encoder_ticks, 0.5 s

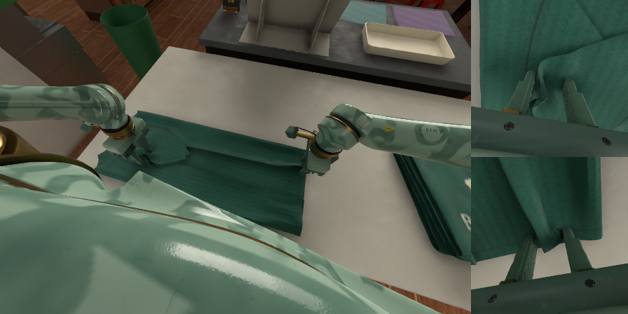R joints 95 29 -108 113 -130 88 -36, 418 -96 23, 3 -1 -100, 99 13 3, 36. L joints 84 101 -106 139 96 -84 -18, 239 396 24, -10 -1 -99, 99 13 -10, 38. Torso joints 274. Base. Head 24 64. Camera 149 25 488, 40 18 -90, 41 -91 0
3132,2373,821,3334,572,3048,1640,36,3007,3201,837,3629,3138,1087,1847,38,274,0,0,2048,2321,2775

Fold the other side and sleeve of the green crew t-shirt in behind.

3128,2378,819,3364,576,3058,1657,33,2986,3213,844,3637,3183,1057,1844,32,274,0,0,2048,2321,2775
